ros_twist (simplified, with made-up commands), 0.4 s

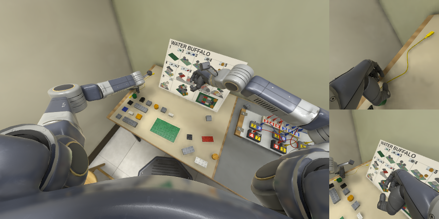R 503 -86 228, 0 50 -87, 100 0 0, 12, tips 17 28 106, 17 66 108, 6 43 74, -10 40 66, -22 39 59. L 609 265 15, 0 0 -100, -67 -74 1, 8, tips 18 -31 107, 18 -64 108, 6 -43 74, -10 -40 66, -21 -39 60. Base. Camera 100 6 671, 49 5 -87, 9 -100 0

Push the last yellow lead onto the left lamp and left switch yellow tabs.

right_twist: {linear: {x: 0.000, y: 0.000, z: 0.000}, angular: {x: 0.00, y: 0.00, z: 0.00}}
right_gripper: {position: 0.013}
right_thumb: {thumb_x: 0.000, thumb_y: 0.000, thumb_z: 0.000}
right_index: {index_x: 0.000, index_y: 0.000, index_z: 0.000}
right_middle: {middle_x: 0.000, middle_y: 0.000, middle_z: 0.000}
right_ring: {ring_x: 0.000, ring_y: 0.000, ring_z: 0.000}
right_little: {little_x: 0.000, little_y: 0.000, little_z: 0.000}
left_twist: {linear: {x: 0.005, y: -0.004, z: -0.044}, angular: {x: 0.00, y: 0.00, z: 0.00}}
left_gripper: {position: 0.008}
left_thumb: {thumb_x: 0.000, thumb_y: 0.000, thumb_z: 0.000}
left_index: {index_x: 0.000, index_y: 0.000, index_z: 0.000}
left_middle: {middle_x: 0.000, middle_y: 0.000, middle_z: 0.000}
left_ring: {ring_x: 0.000, ring_y: 0.000, ring_z: 0.000}
left_little: {little_x: 0.000, little_y: 0.000, little_z: 0.000}
cmd_vel: {linear: {x: 0.000, y: 0.000}, angular: {z: 0.000}}
